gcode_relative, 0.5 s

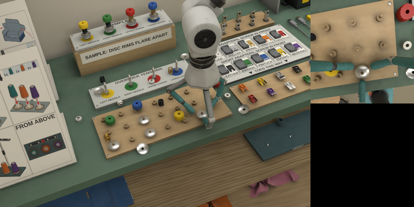R 155 -544 -17, 0 0 -100, -85 53 0, 39, tips 0 -26 168, 22 13 168, -22 13 168. Base. Camera 368 112 732, -10 -71 -70, -97 22 -9

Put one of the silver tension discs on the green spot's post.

G91 G1 X0.1 Y0.3 Z-4.1 A0.0 B0.0 C0.0 S38.6
